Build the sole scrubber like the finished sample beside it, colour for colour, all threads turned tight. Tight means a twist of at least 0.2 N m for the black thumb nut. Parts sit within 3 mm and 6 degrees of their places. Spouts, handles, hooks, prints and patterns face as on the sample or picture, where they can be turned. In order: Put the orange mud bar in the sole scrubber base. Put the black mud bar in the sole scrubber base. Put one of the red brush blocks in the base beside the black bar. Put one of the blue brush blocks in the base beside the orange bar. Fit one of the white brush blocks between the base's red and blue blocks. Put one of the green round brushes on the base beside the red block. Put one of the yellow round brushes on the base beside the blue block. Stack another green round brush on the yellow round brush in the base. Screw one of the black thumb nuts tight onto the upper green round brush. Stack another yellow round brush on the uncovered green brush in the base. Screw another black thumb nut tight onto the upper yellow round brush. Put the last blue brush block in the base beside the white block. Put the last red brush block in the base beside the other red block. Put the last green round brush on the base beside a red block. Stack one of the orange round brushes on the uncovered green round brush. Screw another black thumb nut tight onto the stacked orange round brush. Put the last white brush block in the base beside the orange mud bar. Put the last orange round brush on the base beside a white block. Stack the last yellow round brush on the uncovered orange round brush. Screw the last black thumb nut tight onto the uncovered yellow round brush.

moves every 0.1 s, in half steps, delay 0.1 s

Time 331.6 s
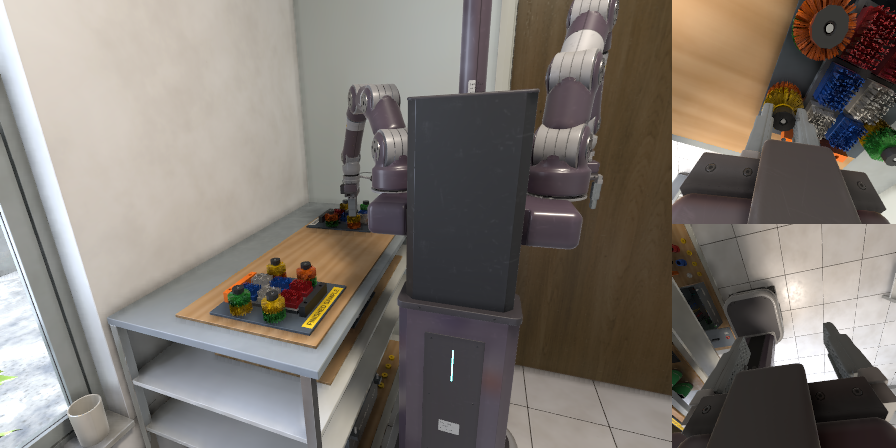C518 R668577503500600500593500463094e648457480 L511603598500600500527500596028e521494554

L501498496500606500500
L501498496500606500500
L501498496500604500500
L501498496499604498500
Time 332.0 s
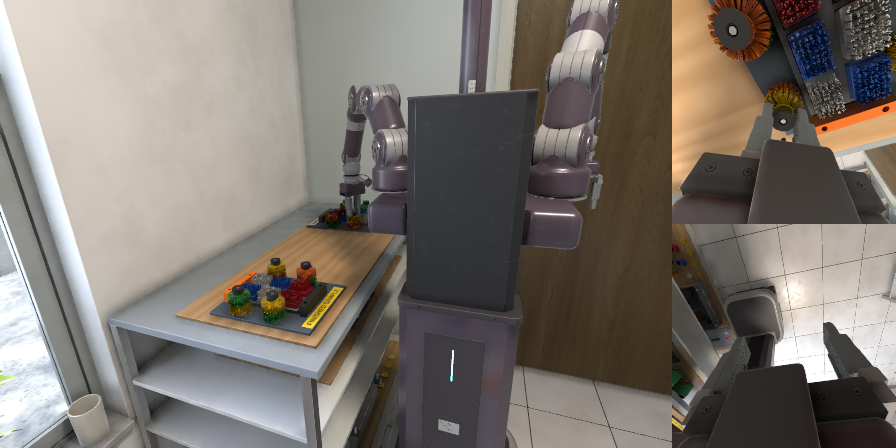C518 R668577503500600500593500463094e648457480 L511603599500600500588500547028e521494554

L499498496499606498500
L499498496499606498500
L499498496499604498500
L499498496499606498500
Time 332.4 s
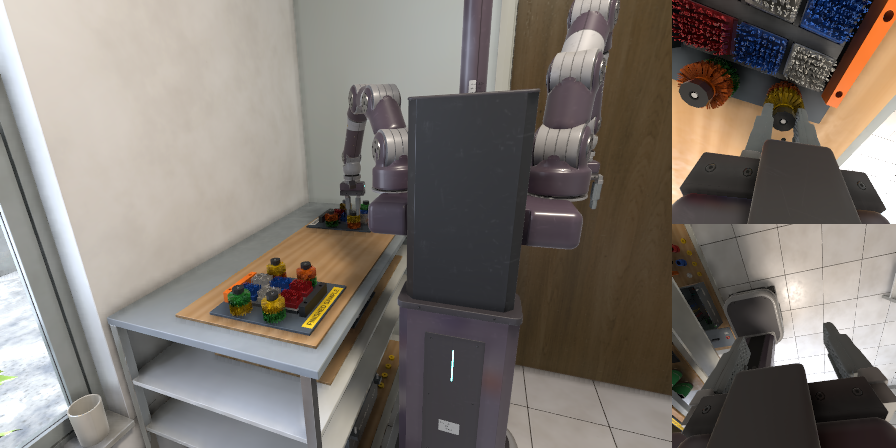C518 R668577503500600500593500463094e648457480 L512603599500600500595500469028e521494554

L499498496499606498500
L499498496500606500500
L497498497500608500500
L497498497500610500500
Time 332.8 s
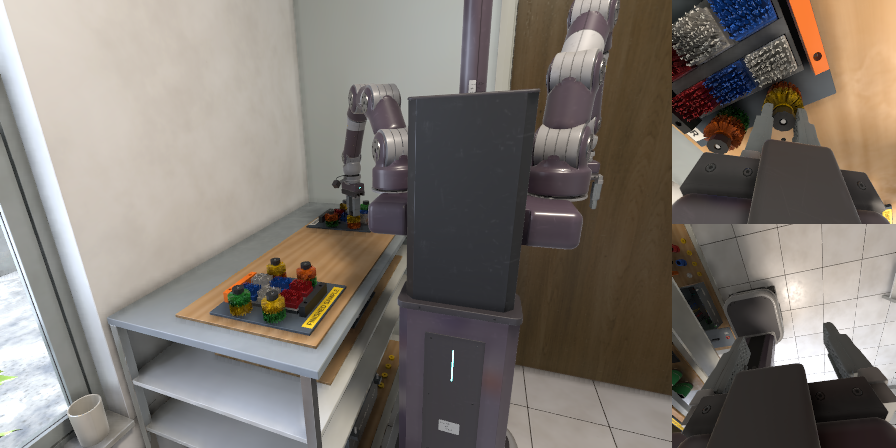C518 R668577503500600500593500463094e648457480 L512603598500600501545501411029e521493554

L499500498500610500500
L501500498500610500500
L501500498500612500500
L501500496500590500500
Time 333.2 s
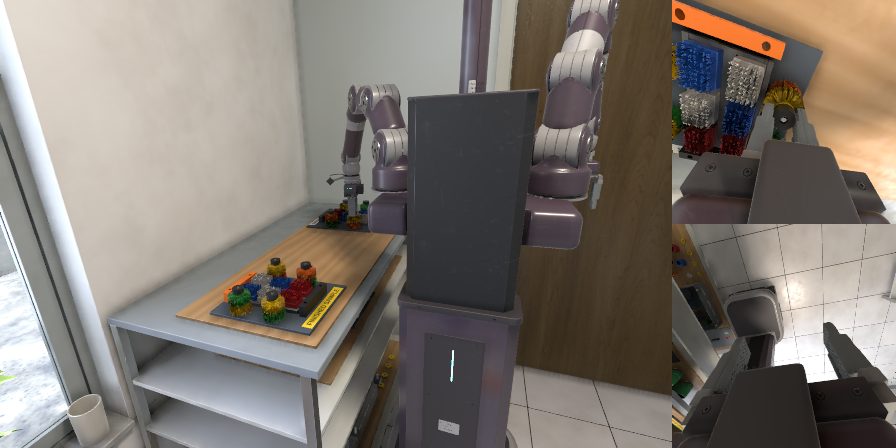C518 R668577503500600500593500463094e648457480 L511603598500600501468501405027e521494554

L501500496500548500500
hold
hold
L499498496500506500510
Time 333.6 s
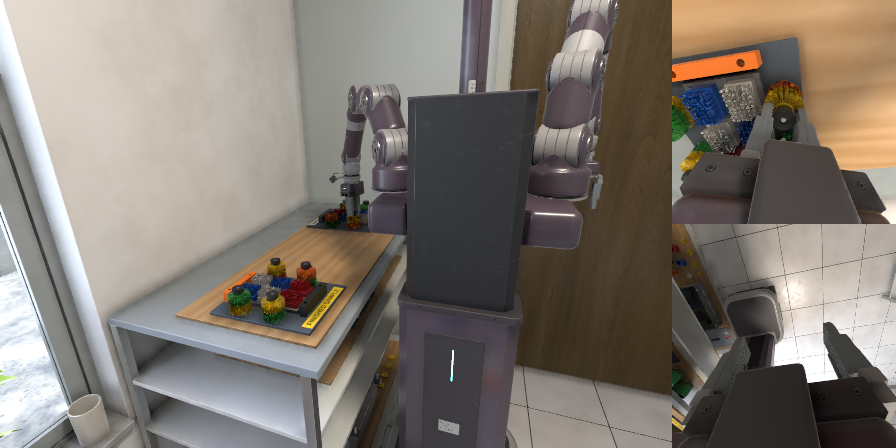C518 R668577503500600500593500463094e648457480 L511603599500600500435500424028e521494554

L499498496500506500508
L499498498
hold
hold
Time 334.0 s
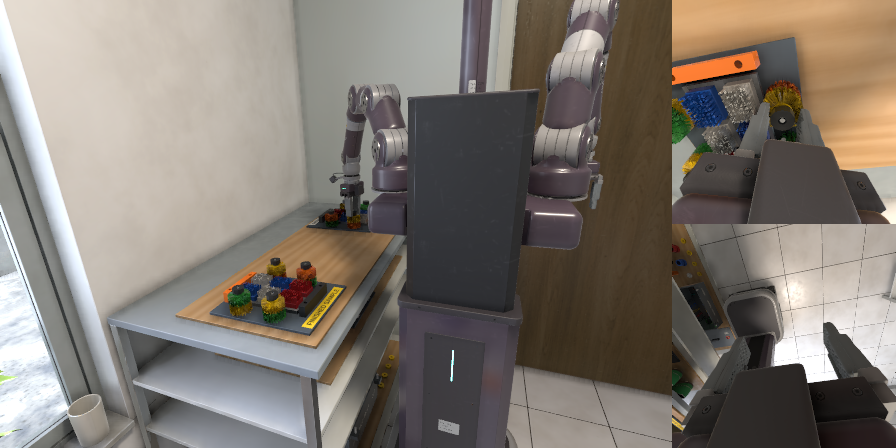C518 R668577503500600500593500463094e648457480 L511603598500600500433500426036e521494554

hold
L502460499
L501426498500500500540
L502420493500500500540
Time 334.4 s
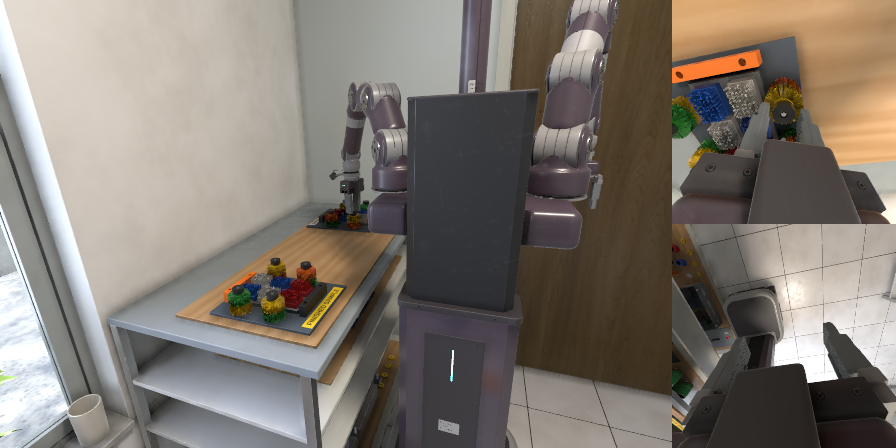C518 R668577503500600500593500463094e648457480 L511598599500600501432501426041e521491553

L503428489500500500537
L503436481
L505444472
L508450462
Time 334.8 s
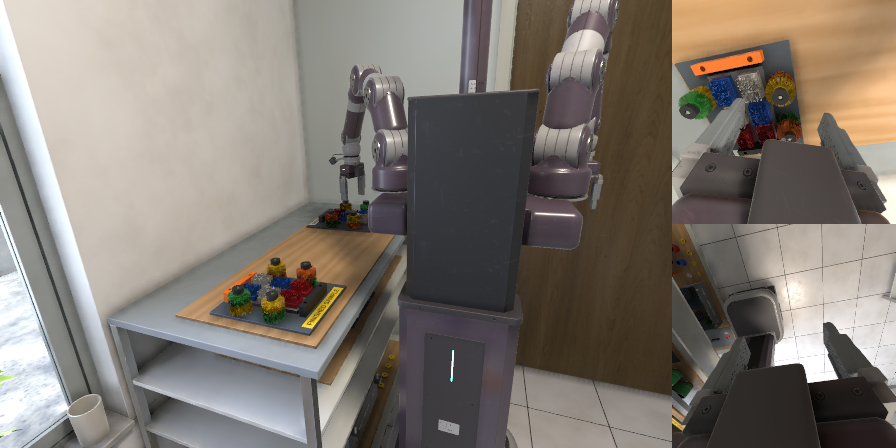C518 R668577503500600500593500463094e648457480 L512583595500600501432501426094e523480546

L511456451
L513464441
L514470432
L518476422
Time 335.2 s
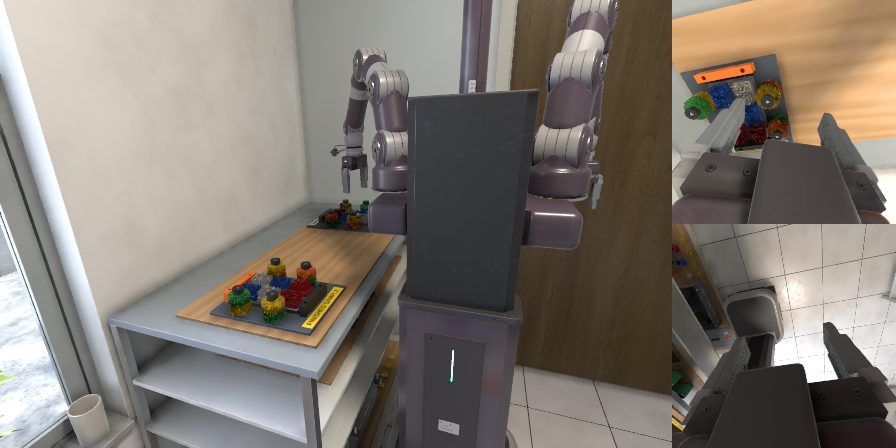C518 R668577503500600500593500463094e648457480 L514574584500600501432501426094e525471536

L519482420
L512490447
hold
hold
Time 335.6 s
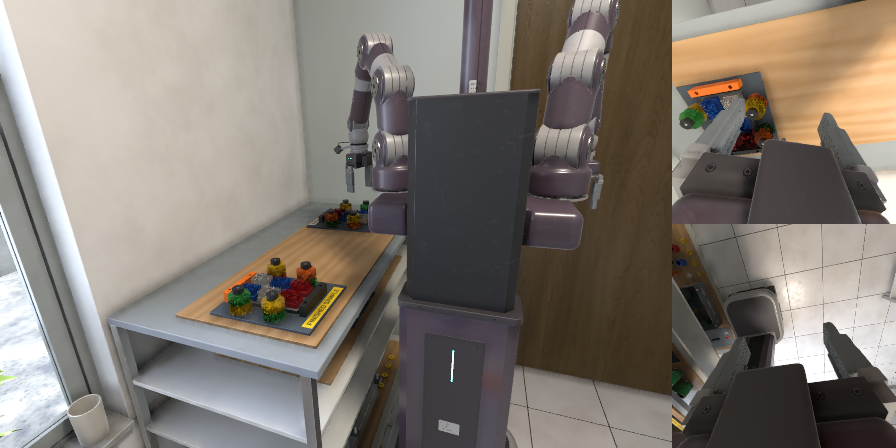C518 R668577502500600500593500463094e648457480 L518571571500600501432501426094e528464525

hold
hold
hold
L501498496
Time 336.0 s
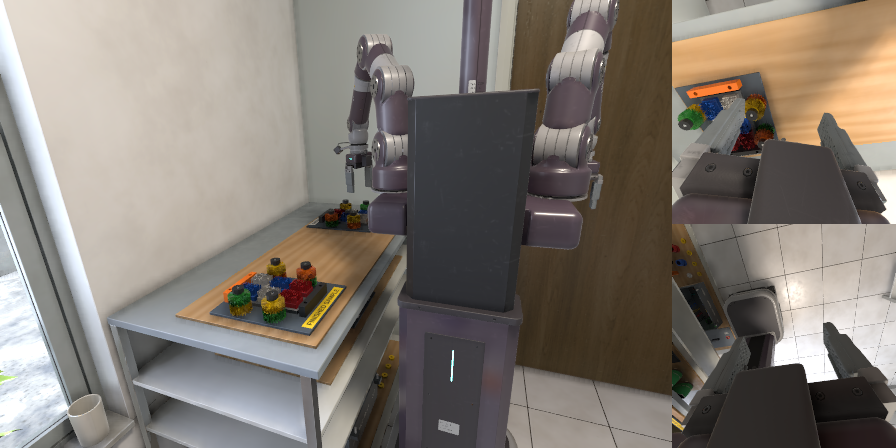C518 R668577503500600500593500463094e648457480 L517571572500600501432500426094e528464525

L501498496
hold
L499498498
hold
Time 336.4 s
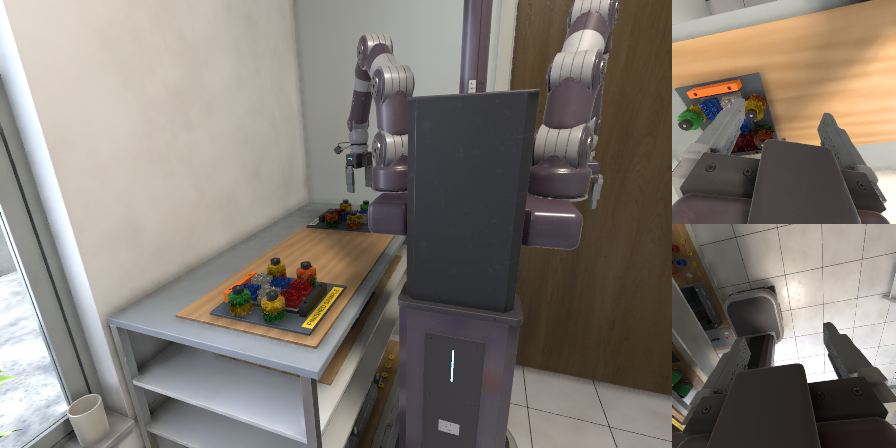C518 R668577503500600500593500463094e648457480 L518571571500600501432500426094e528464525

hold
hold
hold
hold
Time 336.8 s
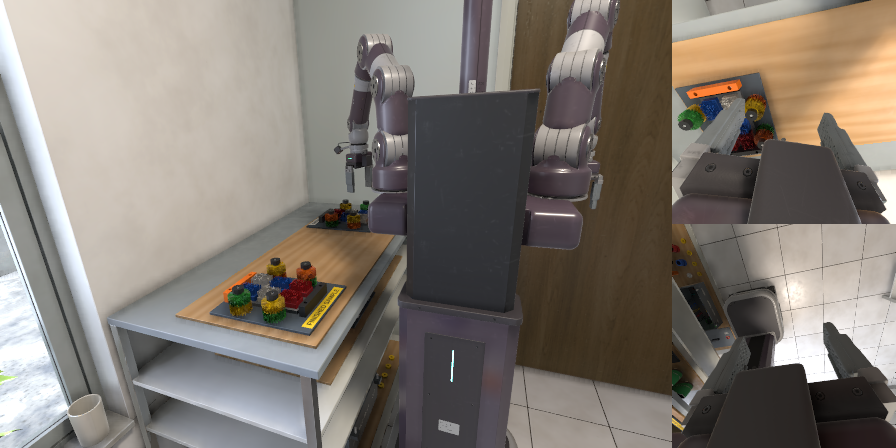C518 R668577503500600500593500463094e648457480 L518571571500600500432500426094e528463525

done
